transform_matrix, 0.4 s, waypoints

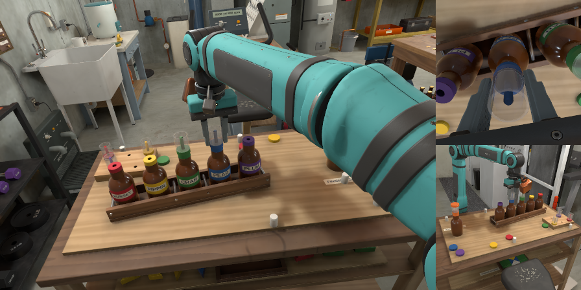R 536 328 179, 0 0 -100, -36 93 0, 34. Camera -32 201 553, 81 18 -56, 15 -98 -8
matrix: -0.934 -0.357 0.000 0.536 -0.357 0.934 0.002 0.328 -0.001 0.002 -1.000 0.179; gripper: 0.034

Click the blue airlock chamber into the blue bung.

matrix: -0.934 -0.357 -0.001 0.537 -0.357 0.934 0.001 0.328 0.001 0.001 -1.000 0.182; gripper: 0.053
